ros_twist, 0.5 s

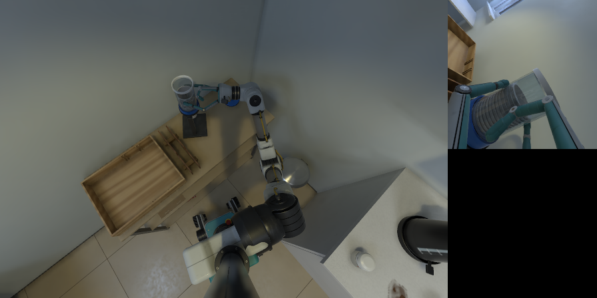R 653 -87 1101, 38 93 1, 79 -33 52, 84, tips 0 -38 200, -38 -22 122, -49 41 201. Base. Camera 112 -30 1778, 33 -14 -93, -41 -91 0

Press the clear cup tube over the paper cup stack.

twist: {linear: {x: -0.001, y: 0.001, z: -0.058}, angular: {x: 0.00, y: 0.00, z: 0.00}}
gripper: {position: 0.068}
thumb: {thumb_x: 0.000, thumb_y: 0.000, thumb_z: 0.000}
index: {index_x: 0.000, index_y: 0.000, index_z: 0.000}
middle: {middle_x: 0.000, middle_y: 0.000, middle_z: 0.000}
cmd_vel: {linear: {x: 0.000, y: 0.000}, angular: {z: 0.000}}
